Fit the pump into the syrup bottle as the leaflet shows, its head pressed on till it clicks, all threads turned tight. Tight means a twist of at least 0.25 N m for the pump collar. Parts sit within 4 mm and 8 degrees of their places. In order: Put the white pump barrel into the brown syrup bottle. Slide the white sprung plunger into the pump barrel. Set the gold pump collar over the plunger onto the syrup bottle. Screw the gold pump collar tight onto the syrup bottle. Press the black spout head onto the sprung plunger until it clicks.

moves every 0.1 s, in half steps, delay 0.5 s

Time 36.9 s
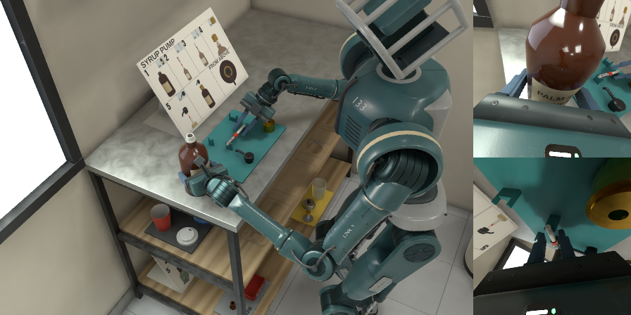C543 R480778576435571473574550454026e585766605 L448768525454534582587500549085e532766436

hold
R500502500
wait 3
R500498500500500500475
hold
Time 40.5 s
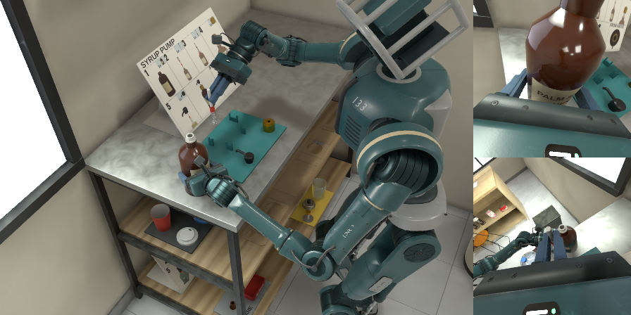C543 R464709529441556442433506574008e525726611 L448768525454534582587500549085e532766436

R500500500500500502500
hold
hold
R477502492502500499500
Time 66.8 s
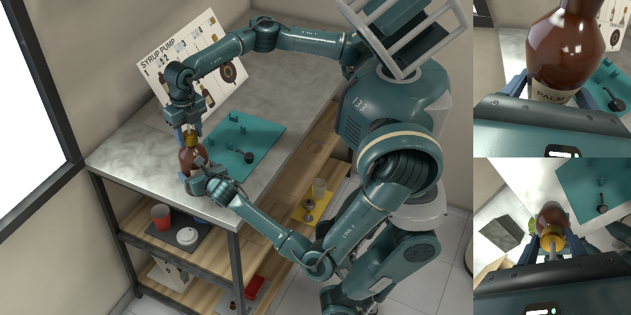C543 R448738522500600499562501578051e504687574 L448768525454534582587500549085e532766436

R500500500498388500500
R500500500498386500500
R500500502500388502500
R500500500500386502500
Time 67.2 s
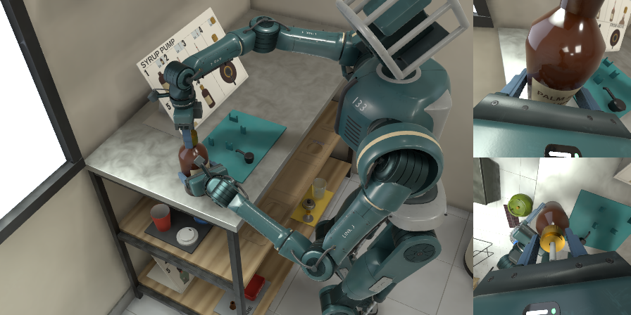C543 R448738522500600499483501599051e504688573 L448768525454535582587500549085e531766436

R500500500500388500500
R500502500500388500500
R500500498500388500500
R500500500500386500500
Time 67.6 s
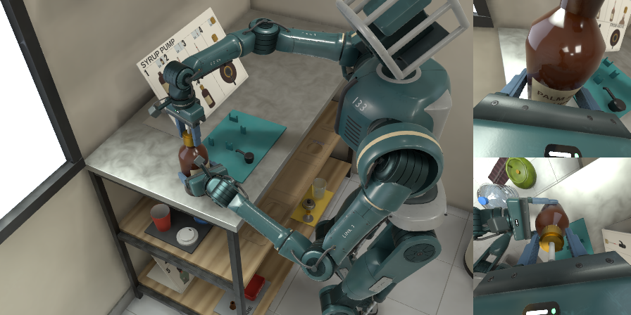C543 R448738522500600499416501554051e503689573 L448768525454535582587500549085e532766436

R500500500498386500500
R500500500498388500500
R500500500500388500500
R500500500500386502500
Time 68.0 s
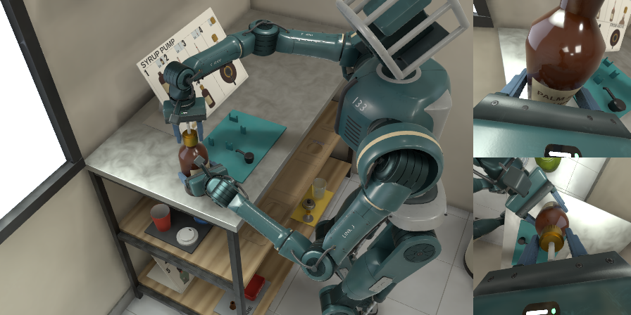C543 R448738522500600500404500474051e503690573 L448768525454535582587500549085e532766436

R500500500500402502460
R500500500500480500460
R500500500500564498460
R500500500500606498490
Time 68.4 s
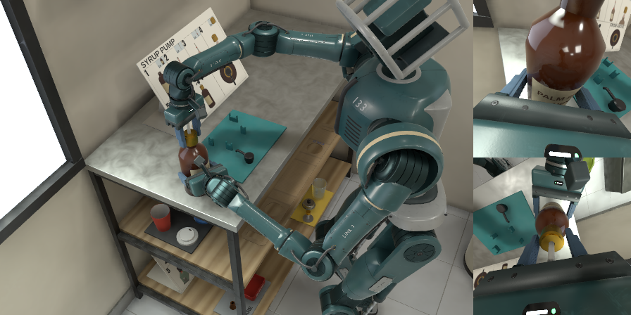C543 R448738522500600499455500411051e503691573 L448768525454535582587500549085e532766436

R500500500500614500490
R500502500500614500490
R500500500500614498500
R500500498500612498500
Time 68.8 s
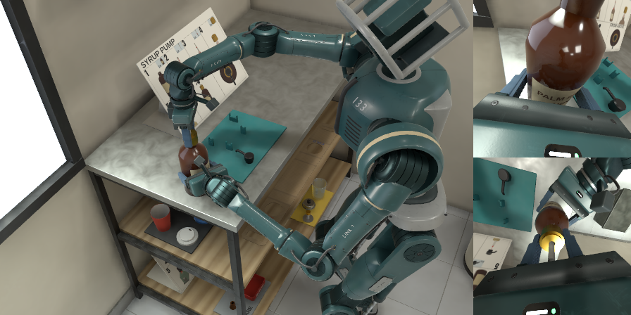C543 R448738522500600499471499404041e503691573 L448768525454535582587500549085e532766436

R500502498500612498500
R500502498500612498500e502490499
R500502500500614498500
R500502500500614498500
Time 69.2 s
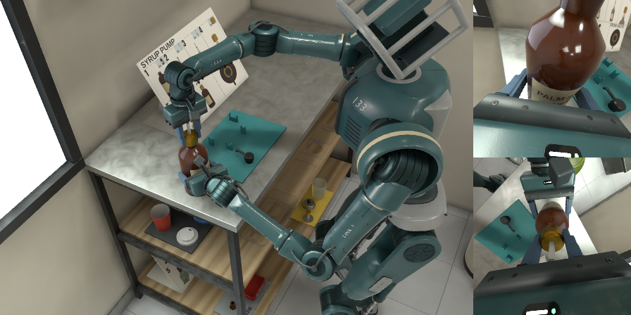C543 R448738522500600499410499457041e503691574 L448768525454535582587500549085e531766436

R500502500500614498500
R500502500500612498500
R500502500499612498500
R500502500499614498500
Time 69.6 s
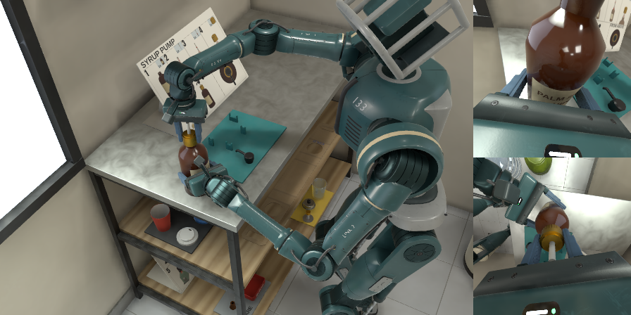C543 R449738522500600499407500538041e503689574 L448768525454535582587500549085e531766436

R500502500499614498500
R498502500498614500500
R498502500500612500500
R498502500500614500500
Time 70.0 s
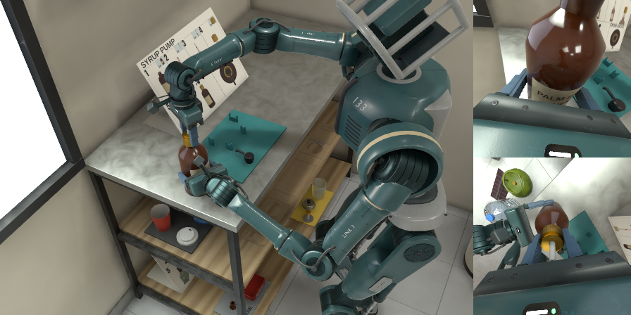C543 R449738522500600499466500594041e504688574 L448768525454535582587500549085e531766436

R498502500498614500500
R498502501498612500500
R498502501500614500500
R498502501500614500500
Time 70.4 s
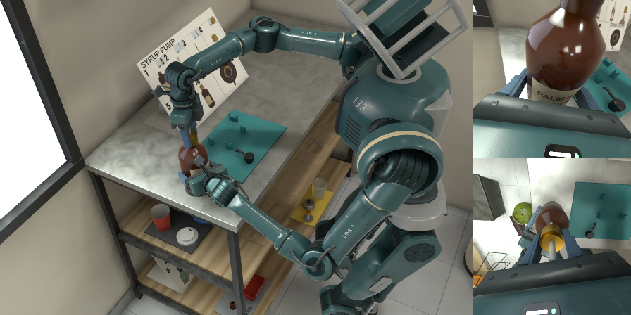C543 R449738522500600500547501588041e504687573 L448768525454535582587500549085e531766436

R500502502500606500500
R500500502500566500500
hold
R500500502500504500500
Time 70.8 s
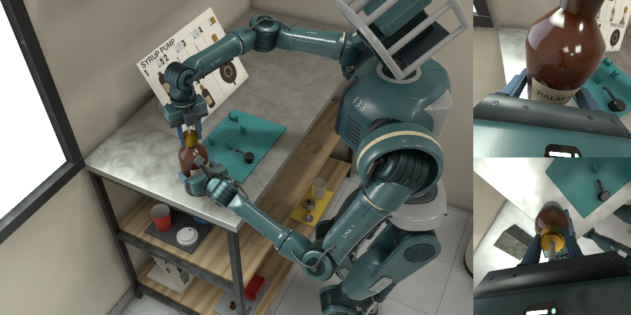C543 R449738522500600499597500524041e504686573 L448768525454535582587500549085e531766436

hold
hold
R500500502500454500510
R500500502500408500500
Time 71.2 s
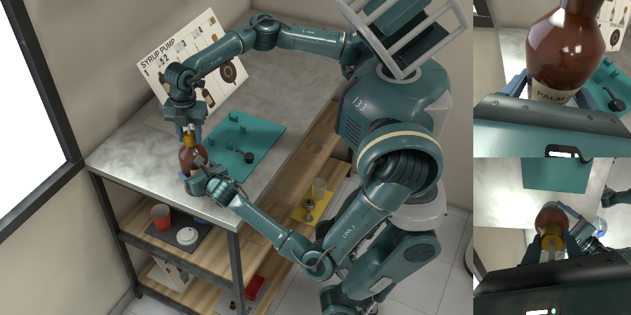C543 R449738522500600499597500474041e504685573 L448768525454535582587500549085e531766436

R500500500500388500500
R500500498500388500500
R500500498500386500500
R500500498500386500500
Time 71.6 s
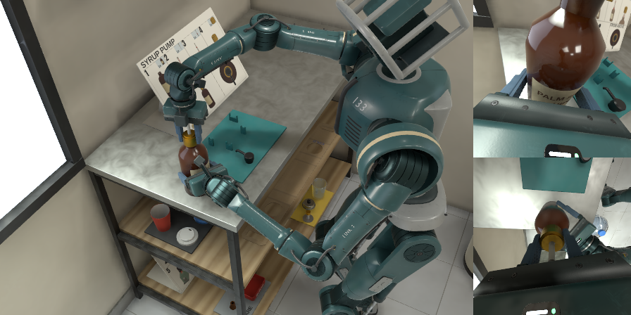C543 R448738522500600499599500486047e504686573 L448768525454535582587500549085e532766436

R500500500500386500500
R500500500500386500500
R500500500500388500500
R500500500500388500500
